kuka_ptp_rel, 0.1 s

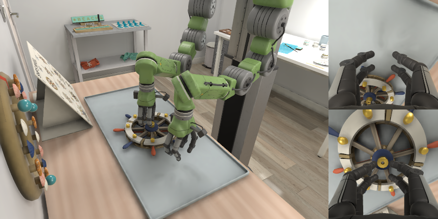R joints -31 25 26 64 117 152 97, 527 69 62, 0 0 -100, 63 78 0, 26, tips 18 -21 147, 18 21 146, -18 20 147, -18 -20 147. L joints 13 -9 76 43 125 142 -54, 512 301 72, 0 0 -100, 97 26 0, 40, tips 19 28 147, 18 -28 147, -18 -28 146, -18 28 146. Torso joints 666. Base. Camera 877 795 630, -43 -72 -54, -87 50 3

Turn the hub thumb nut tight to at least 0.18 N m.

R: PTP_REL {A1 -0.27, A2 0.10, A3 1.25, A4 -2.07, A5 1.31, A6 -1.54, A7 -10.83}
R: GRIP(25.7)
L: GRIP(40.3)
